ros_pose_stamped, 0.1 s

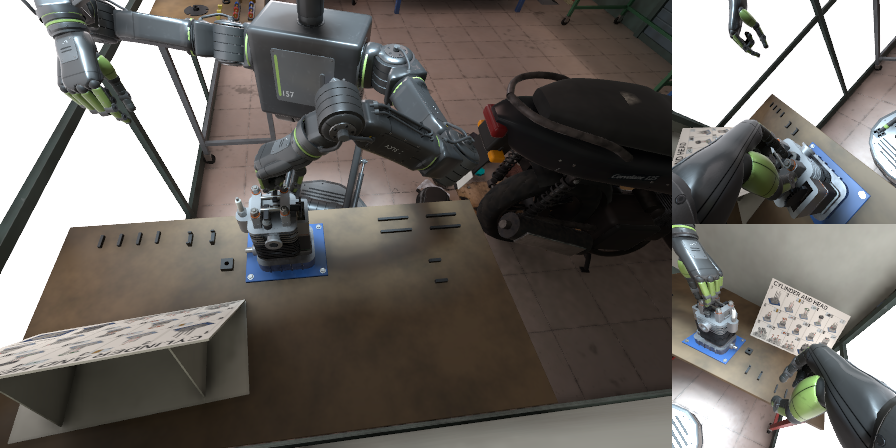R 405 -269 1093, -9 23 -97, 94 35 0, 11, tips 15 28 124, 15 66 126, 7 43 74, -10 40 66, -21 39 59. L 451 65 1023, 1 0 -100, -9 100 0, 12, tips 15 -28 124, 15 -66 125, 7 -43 74, -10 -40 66, -22 -39 60. Base. Camera 822 246 1498, -54 -10 -83, -24 97 3
right_pose: {position: {x: 0.4049, y: -0.2687, z: 1.0926}, orientation: {x: -0.566, y: -0.815, z: -0.068, w: 0.103}}
right_gripper: {position: 0.0113}
right_thumb: {thumb_x: 0.0146, thumb_y: 0.0281, thumb_z: 0.1244}
right_index: {index_x: 0.0155, index_y: 0.0657, index_z: 0.1257}
right_middle: {middle_x: 0.0065, middle_y: 0.0431, middle_z: 0.0737}
right_ring: {ring_x: -0.0096, ring_y: 0.0401, ring_z: 0.0659}
right_little: {little_x: -0.0211, little_y: 0.0390, little_z: 0.0593}
left_pose: {position: {x: 0.4506, y: 0.0653, z: 1.0234}, orientation: {x: -0.045, y: 0.999, z: -0.001, w: 0.005}}
left_gripper: {position: 0.0115}
left_thumb: {thumb_x: 0.0149, thumb_y: -0.0280, thumb_z: 0.1243}
left_index: {index_x: 0.0151, index_y: -0.0659, index_z: 0.1253}
left_middle: {middle_x: 0.0065, middle_y: -0.0432, middle_z: 0.0741}
left_ring: {ring_x: -0.0098, ring_y: -0.0397, ring_z: 0.0664}
left_little: {little_x: -0.0217, little_y: -0.0394, little_z: 0.0597}
base: {forward: 0.0000, left: 0.0000, turn_left: 0.000}

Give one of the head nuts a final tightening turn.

right_pose: {position: {x: 0.4047, y: -0.2686, z: 1.0927}, orientation: {x: -0.566, y: -0.815, z: -0.068, w: 0.103}}
right_gripper: {position: 0.0117}
right_thumb: {thumb_x: 0.0152, thumb_y: 0.0277, thumb_z: 0.1242}
right_index: {index_x: 0.0154, index_y: 0.0654, index_z: 0.1257}
right_middle: {middle_x: 0.0065, middle_y: 0.0432, middle_z: 0.0736}
right_ring: {ring_x: -0.0097, ring_y: 0.0403, ring_z: 0.0660}
right_little: {little_x: -0.0210, little_y: 0.0396, little_z: 0.0586}
left_pose: {position: {x: 0.4511, y: 0.0656, z: 1.0264}, orientation: {x: -0.045, y: 0.999, z: -0.001, w: 0.005}}
left_gripper: {position: 0.0117}
left_thumb: {thumb_x: 0.0149, thumb_y: -0.0270, thumb_z: 0.1243}
left_index: {index_x: 0.0149, index_y: -0.0663, index_z: 0.1249}
left_middle: {middle_x: 0.0064, middle_y: -0.0433, middle_z: 0.0743}
left_ring: {ring_x: -0.0098, ring_y: -0.0397, ring_z: 0.0665}
left_little: {little_x: -0.0215, little_y: -0.0394, little_z: 0.0598}
